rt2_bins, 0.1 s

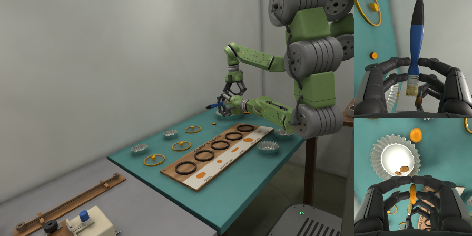R 482 -70 130, 0 0 -100, -99 -11 0, 0, tips 18 -8 130, 18 5 130, -18 13 130, -18 -14 131. L 496 56 124, 100 -7 -6, 5 -5 100, 10, tips 18 15 130, 18 -11 130, -18 -18 130, -18 19 130. Base. Camera -169 890 413, 75 -59 -30, -65 -74 -15

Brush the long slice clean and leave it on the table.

0 128 128 128 128 128 128 254 128 128 128 128 128 128 128 128 128 128 128 128 128 120 128 128 128 128 255 128 128 128 128 128 128 128 128 128 128 128 128 128 128 128
